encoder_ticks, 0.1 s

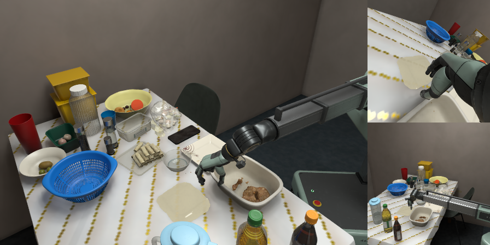R joints -36 91 209 209 -27 -63 52, 832 485 855, 3 4 -100, 99 -15 2, 47, tips 15 12 124, 23 74 126, 6 74 125, -10 40 66. Torso joints 524. Camera 822 1217 1614, 11 -82 -56, -99 -10 -5
1642,3089,209,209,1738,1327,2635,47,15,12,124,23,74,126,6,74,125,-10,40,66,524

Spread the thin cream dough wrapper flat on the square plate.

1642,3071,221,221,1742,1355,2580,43,15,16,124,23,71,125,6,71,125,-10,40,66,524
